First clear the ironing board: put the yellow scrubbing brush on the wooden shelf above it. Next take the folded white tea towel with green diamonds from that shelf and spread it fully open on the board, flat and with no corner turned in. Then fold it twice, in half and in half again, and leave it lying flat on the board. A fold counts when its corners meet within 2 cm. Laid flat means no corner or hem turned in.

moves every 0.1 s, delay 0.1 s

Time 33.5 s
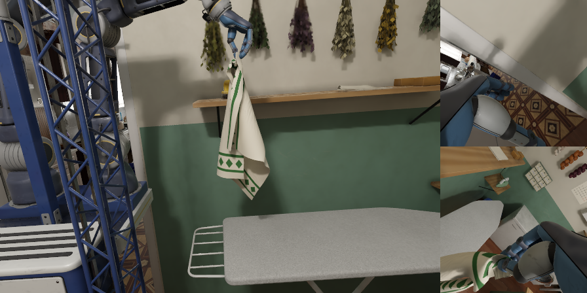C514 R515477432500600500600500501000t512526603i517536603m504535604r489539602e411451437 L375448519500600500501500400081t513510603i518411604m503411605r489410602e339450438

hold
hold
hold
hold
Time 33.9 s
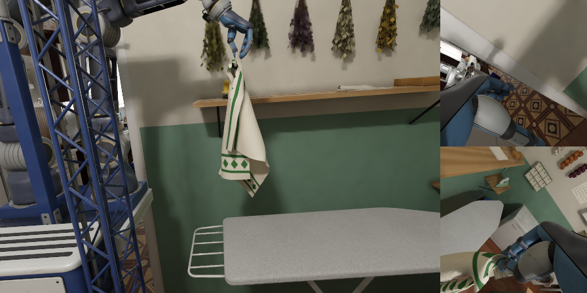C514 R515477432500600500600500501000t512526603i517536603m504535604r489539602e411451437 L375448519500600500501500400081t513510603i518411604m503411605r489410602e339450438

hold
hold
hold
hold
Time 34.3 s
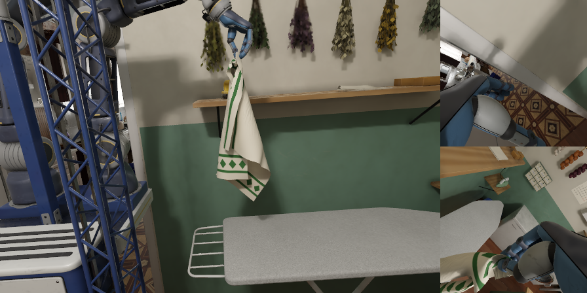C514 R515477432500600500600500501000t512526603i517536603m504535604r489539602e411451437 L375448519500600500501500400081t513510603i518411604m503411605r489410602e339450438

hold
hold
hold
hold
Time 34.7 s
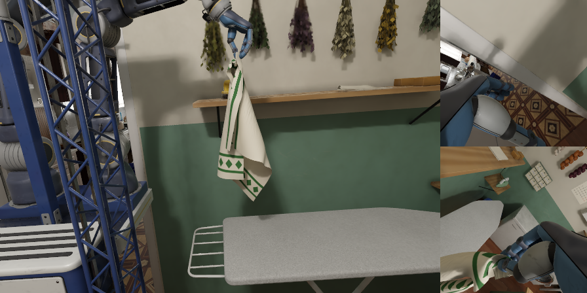C514 R515477432500600500600500501000t512526603i517536603m504535604r489539602e411451437 L375448519500600500501500400081t513510603i518411604m503411605r489410602e339450438

hold
hold
hold
hold
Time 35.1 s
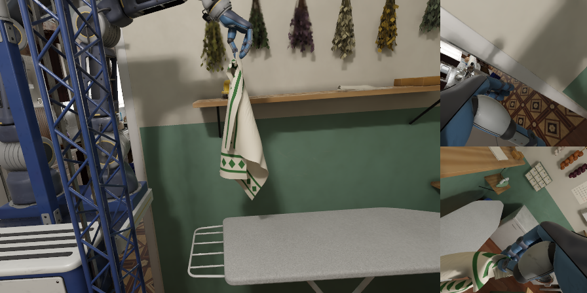C514 R515477432500600500600500501000t512526603i517536603m504535604r489539602e411451437 L375448519500600500501500400081t513510603i518411604m503411605r489410602e339450438

hold
hold
hold
hold
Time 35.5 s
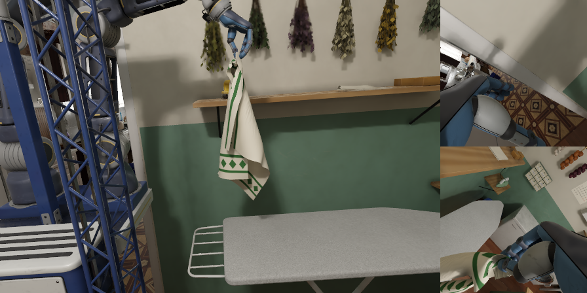C514 R515477432500600500600500501000t512526603i517536603m504535604r489539602e411451437 L375448519500600500501500400081t513510603i518411604m503411605r489410602e339450438

hold
hold
hold
hold
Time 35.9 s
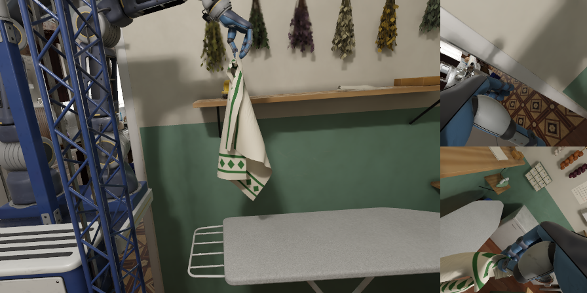C514 R515477432500600500600500501000t512526603i517536603m504535604r489539602e411451437 L375448519500600500501500400081t513510603i518411604m503411605r489410602e339450438

hold
hold
hold
hold
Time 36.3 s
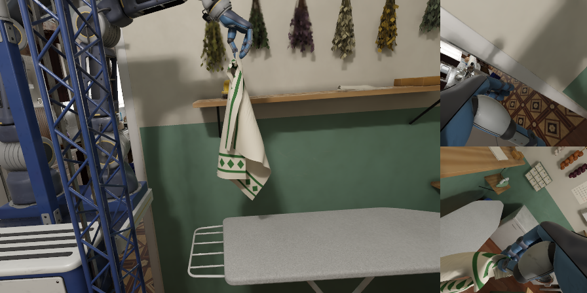C514 R515477432500600500600500501000t512526603i517536603m504535604r489539602e411451437 L375448519500600500501500400081t513510603i518411604m503411605r489410602e339450438

hold
hold
hold
hold
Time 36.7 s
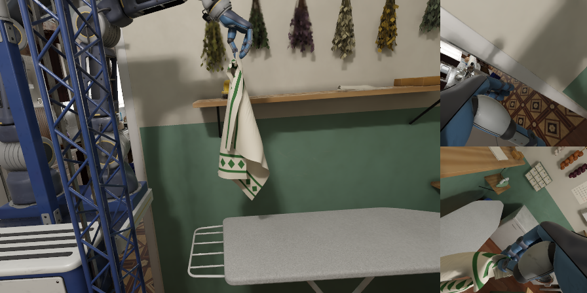C514 R515477432500600500600500501000t512526603i517536603m504535604r489539602e411451437 L375448519500600500501500400081t513510603i518411604m503411605r489410602e339450438

hold
hold
hold
hold
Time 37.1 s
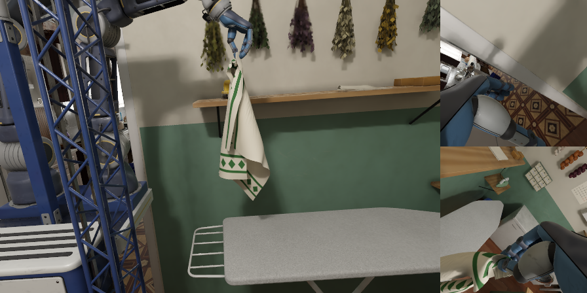C514 R515477432500600500600500501000t512526603i517536603m504535604r489539602e411451437 L375448519500600500501500400081t513510603i518411604m503411605r489410602e339450438

hold
hold
hold
hold
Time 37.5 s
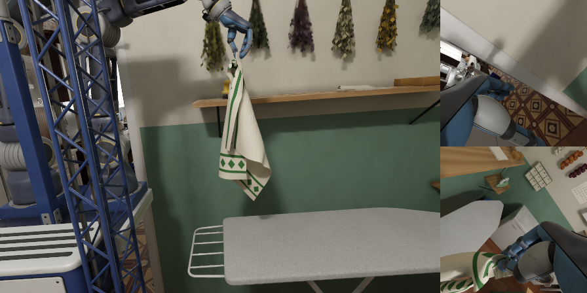C514 R515477432500600500600500501000t512526603i517536603m504535604r489539602e411451437 L375448519500600500501500400081t513510603i518411604m503411605r489410602e339450438

hold
hold
hold
hold
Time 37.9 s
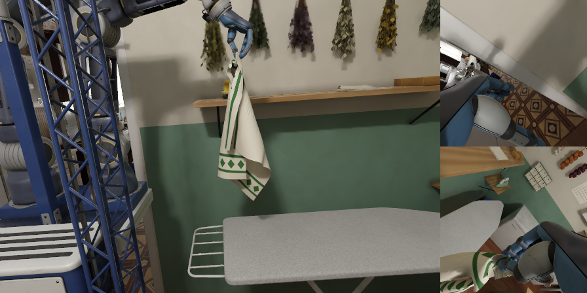C514 R515477432500600500600500501000t512526603i517536603m504535604r489539602e411451437 L375448519500600500501500400081t513510603i518411604m503411605r489410602e339450438

hold
hold
hold
hold
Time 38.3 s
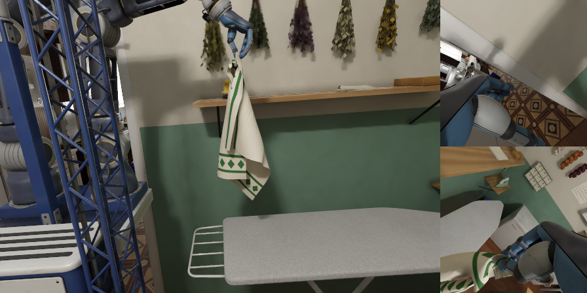C514 R515477432500600500600500501000t512526603i517536603m504535604r489539602e411451437 L375448519500600500501500400081t513510603i518411604m503411605r489410602e339450438

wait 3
R499500501500502500500 L503505500501503501500t500490501i500510501m500511500r500511500
R498502503500505500500 L506511501501506502500t500489501i500512501m500512500r500512500
R497504506500508500500 L510518501501511503500t500486501i500513500m500512500r500511500
R496505509500511500500 L513524502502514504500t500489500i500511500m500512500r500512500
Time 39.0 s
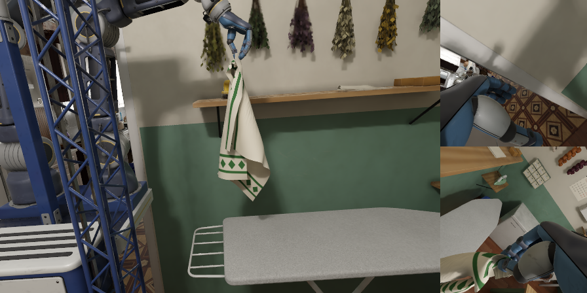C514 R514478433500600500600500496000t512526603i517536603m504535604r489539602e410450437 L377451520498600501495501400067t513501605i518422605m503421605r489420602e339450437

R495506511500513499500 L516528503503516505500t500496500i500502500m500502500r500507500
R495506511500513499500 L517529504503518505500t501483499i500509500m500506500r500506500
R496506512500513500500 L517530504502518505500t500496500i500502500m500502500r500503500
R496507511500514501500 L517530504502517505500t501482498i500511499m500507499
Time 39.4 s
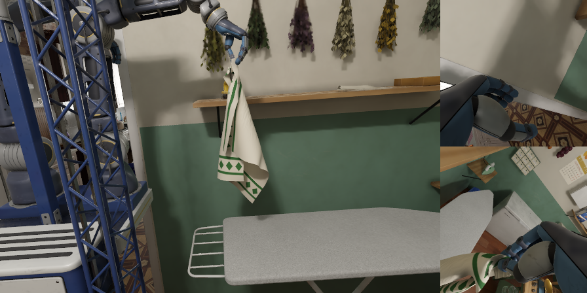C514 R512481439500600500597500474000t512526603i517536603m504535604r489539602e407450438 L385466522490599506466503406043t513486605i518432605m503429605r490430602e338450432

R496507511500514500500 L518530503503518505500t499504500i500499500m500502500
R495507511500514500500 L517530503503518505500i500498500
R495506511501514500500 L517530504503518504500
R496507512501513500500 L517530504503517505500t500504500
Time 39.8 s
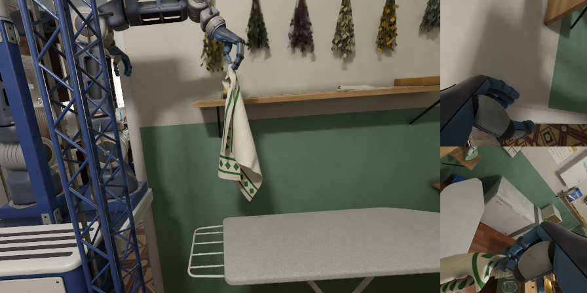C514 R511484444500600500590500457000t512526603i517536603m504535604r489539602e407450438 L391477525486598513445503417043t512488605i518432605m503431605r490431602e338450433

R496507512500513500500 L517530503502517505500
R496507511500514500500 L517530503502518505500
R495507511500514500500 L516530504503518505500
R495506511500513500500 L516530504503518505500
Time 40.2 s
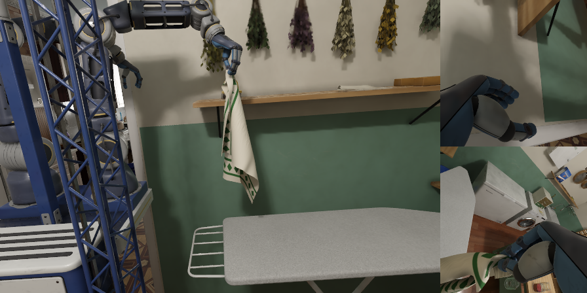C514 R509487450500600500579500439000t512527603i517536603m504535604r489539602e409450440 L399491527482596520424500435046t512490605i518431605m503431605r490431602e338450436

R496506511500514500500 L516530503502517505500
R496506511500514500500t505535481 L517530503502517505500
R496507511500513500500 L517530504503518505500
R495507511500513500500 L516530504503518505500
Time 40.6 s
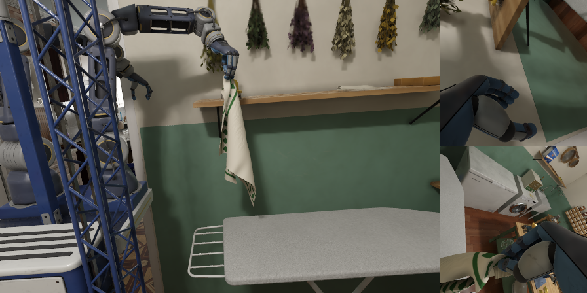C514 R507491456501600500563499422000t512527603i518536603m504535604r489539602e413451443 L407506530481594530409494460046t512490605i518431605m503431605r490431602e341451445

R496506511501514500500 L516530503503518505500
R496505509501514500500 L517530503502518505500
R496505509500513501500 L517530503502517505500
R496505508500513500500 L516530503503517505500
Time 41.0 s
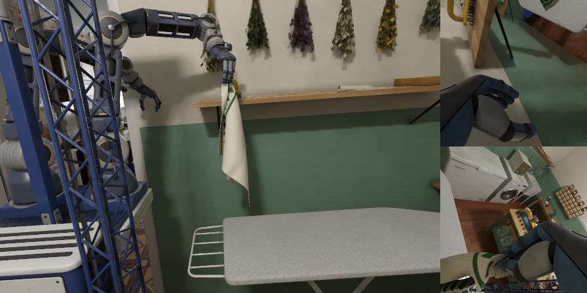C514 R505493460500600500548500412000t512527603i518536603m504535604r489539602e417451445 L414518532483591537402488482046t512490605i518431605m503431605r490431602e344452452

R497505507500514500500 L516528501503518504500
R497504507500514500500 L517527499502518504500
R497504506500512500500 L518525494503517504500
R497503505500510500500 L519523489504517502500
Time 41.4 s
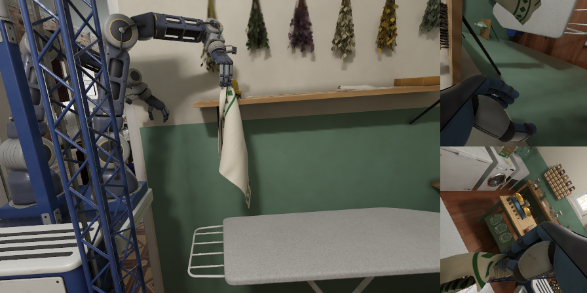C514 R504496464501600500529500404000t512527603i518536603m504535604r489539602e422453449 L422531533487589544402482508046t512490605i518431605m503431605r490431602e348455463

R497503504500506500500 L523522480504517498500
R498503505 L527521473505516494500
R498502504 L528519465505516491500
R498501503 L529516461505516491500
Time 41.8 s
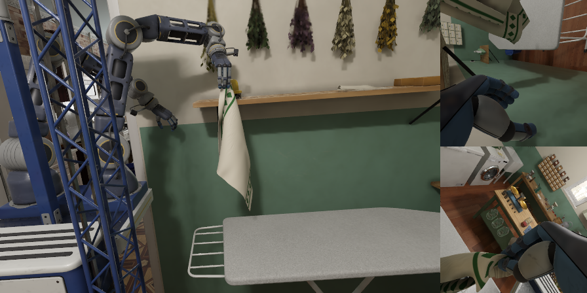C514 R503497467500600500522499402000t513527603i518536603m504535604r489539602e424454451 L435542522507585553407486534046t512490605i518431605m503431605r490431602e349458471

R498501502 L529514460505516491500
L530514459505516491500
R499500500 L530515460505515491500
L530515459505516492500
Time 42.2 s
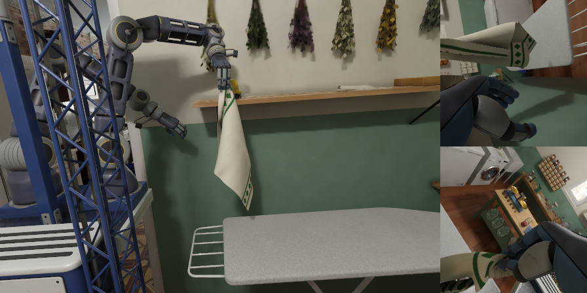C514 R503498468500600500522499402000t513527603i518536603m504535604r489539602e425454451 L448548508527579555415493552046t512490605i518431605m503431605r490431602e349461478

L530515459504516492500
L530515460504516491500
L529515460505516491500
L529515460505516491500
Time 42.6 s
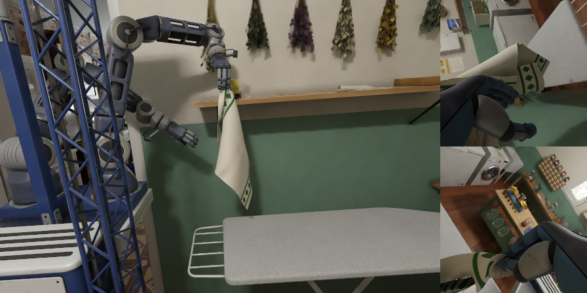C514 R503498468500600500522499402000t513527603i518536603m504535604r489539602e425454452 L462554491550570551429499571046t512490605i518431605m503431605r490431602e356470490

L529514462505515492500
L526513466505514493500
L520510473503511494500
L513507481502507496500
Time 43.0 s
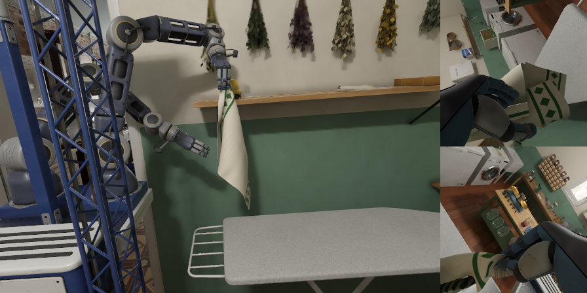C514 R503498468500600500522500402000t513527603i518536603m504535604r489539602e425454451 L475560475567560543447500584046t512490605i518431605m503431605r490431602e368481498

L506503490501504498500
hold
hold
hold
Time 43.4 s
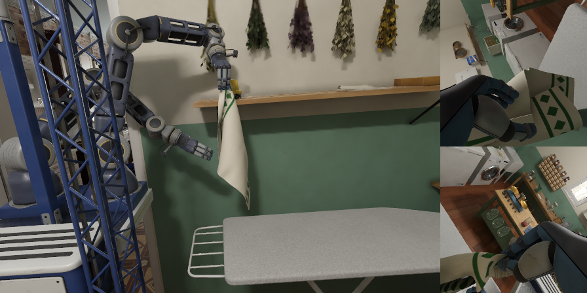C514 R503498468500600500522499402000t513527603i518536603m504535604r489539602e425454451 L478562472571558540451500587046t512490605i518431605m503431605r490431602e371486500

hold
hold
R498499499 L499499498
L498498498
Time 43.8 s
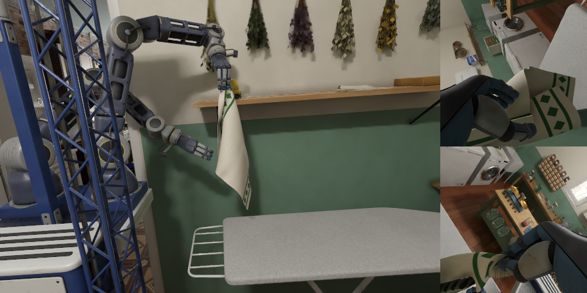C514 R503498468500600500522499402000t513527603i518537603m504535604r489539602e425454451 L478562472571558540451500587046t512490605i518431605m503431605r490431602e371486500

hold
L499499499
hold
hold
hold
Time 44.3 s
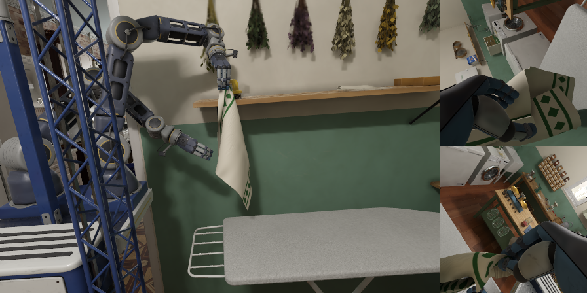C514 R502498468500600500522499402000t513527603i518537603m504535604r489539602e424454451 L478561472571558540451500587046t512490605i518431605m503431605r490431602e371485500

hold
hold
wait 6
L504500500501498500500t500496500i500502500m500501500r500505500e504502499
L510500502501496499500t501483498i500509499m500505499e509501495
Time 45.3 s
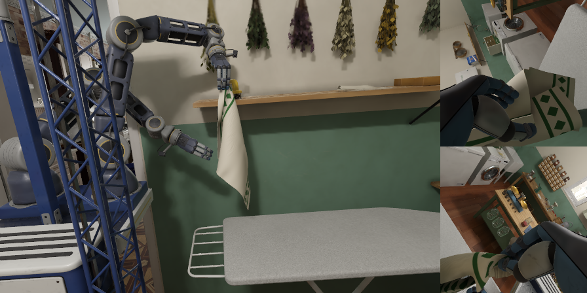C514 R502498468500600500522499402000t513527603i518537603m504535604r489539602e424454451 L479561472571558541450500586045t512489605i518432605m503431605r490432602e372486500

L514501504500494499500t500495500i500503500m500502500e514499490
L516501506500493500500t501482496i500511499m500507499e515498488
L516501506500495500500t500505500i500499500m500502500
L514500506t500506501
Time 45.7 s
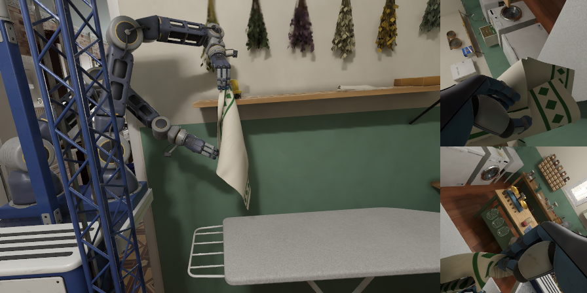C514 R502498468500600500522499402000t513527603i518537603m504535604r489539602e424454451 L485562475567557547443500582023t513475603i518441605m504437605r490436602e378486496

L512501507501499500500
L511501507
L510500506
L509500505
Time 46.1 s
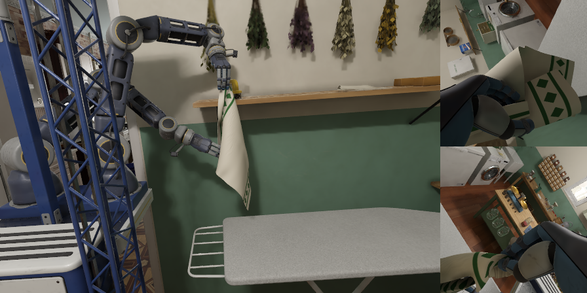C514 R502498468500600500522499402000t513527603i518537603m504535604r489539602e424454451 L491563479567557548442500581035t513484605i518436605m504437605r490436602e381488496

L505499502t500501500
hold
L499499499
hold
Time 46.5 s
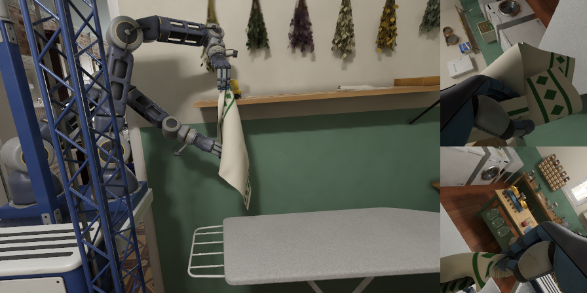C514 R502498468500600500522499402000t513527603i518537603m504535604r489539602e424454451 L492563480567557548442499581036t513485605i518436605m504437605r490436602e382489496

hold
hold
hold
hold
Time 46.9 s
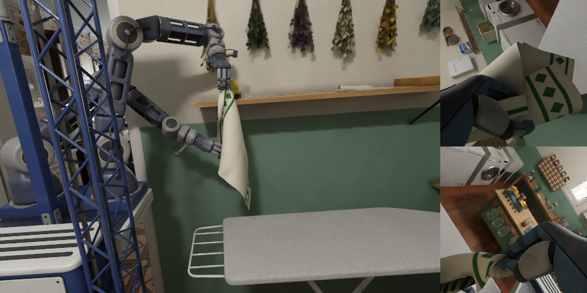C514 R502498468500600500522499402000t513527603i518537603m504535604r489539602e424454451 L492563480567557548442500581036t513485605i518436605m504437605r490436602e382489496

hold
hold
hold
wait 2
Lt500494500i500504501m500504501r500505500
